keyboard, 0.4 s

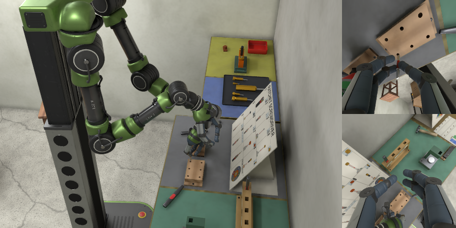R 148 1050 1158, 35 82 -46, -79 0 -61, 11, tips 0 -12 146, 12 17 146, -12 14 146. L 72 1285 1325, -16 98 8, -73 -6 -68, 3, tips 0 7 144, 12 -17 147, -12 -9 146. Base. Camera 2223, -1 62 78, 100 2 0

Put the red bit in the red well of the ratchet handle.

L> r3 s12 k5 e7 l5 x3
